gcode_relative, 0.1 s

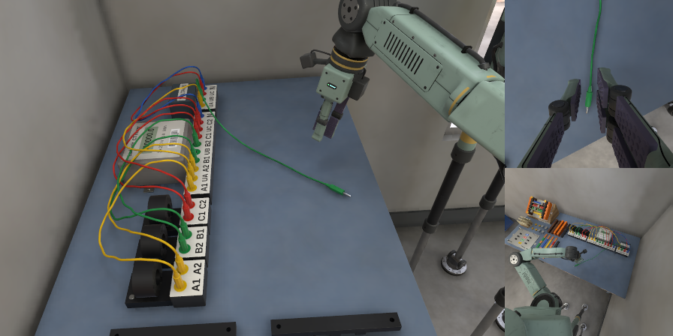R 563 -156 141, 20 -10 -97, -84 -53 -12, 18. Base. Camera 924 365 617, -26 -69 -68, -91 41 -6

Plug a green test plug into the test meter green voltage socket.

G91 G1 X-3.3 Y11.5 Z-16.4 A2.1 B2.5 C-1.3 S17.6
